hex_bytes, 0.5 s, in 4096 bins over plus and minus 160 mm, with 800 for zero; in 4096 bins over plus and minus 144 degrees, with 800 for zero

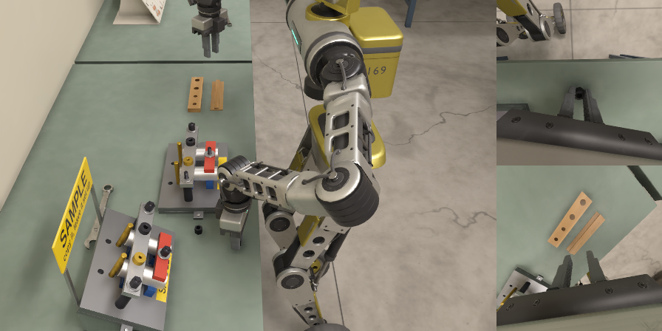R -112 752 1426, 0 100 0, 60 0 80, 28. L -24 909 798, 0 100 0, -23 0 -97, 16. Base. Camera 924, 0 65 76, 100 0 0

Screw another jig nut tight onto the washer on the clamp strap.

800800800800800800BF479C7635417FE8017D1FFF800800800
